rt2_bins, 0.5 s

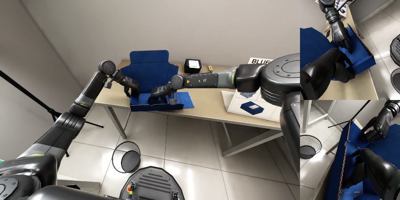R 533 50 813, 15 0 -99, 6 100 1, 71, tips 15 -13 123, 15 103 124, 6 44 75, -10 40 66, -22 40 59. L 523 195 854, 0 -1 -100, -22 98 -1, 12, tips 15 -24 123, 17 -58 122, 6 -44 71, -10 -40 63, -21 -39 57. Base. Head 10 43. Camera 124 17 1310, 64 12 -76, 17 -98 -2

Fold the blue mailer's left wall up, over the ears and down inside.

0 128 128 128 128 128 128 108 128 129 128 128 128 128 128 128 128 128 128 128 128 128 128 127 132 112 172 138 130 213 126 154 137 126 115 134 128 128 129 128 128 129 128 128 129 128 128 128 128 128
